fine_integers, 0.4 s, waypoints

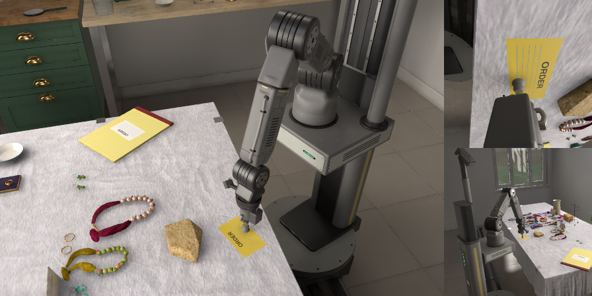R 470 165 0, 11 5 -99, 96 24 12, 0. Base. Camera 904 715 843, -43 -66 -62, -82 57 -2
47020,16530,-37,18899,24292,1640,0,0,0,0

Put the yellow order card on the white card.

47448,11260,5137,19507,22286,3543,0,0,-1,0
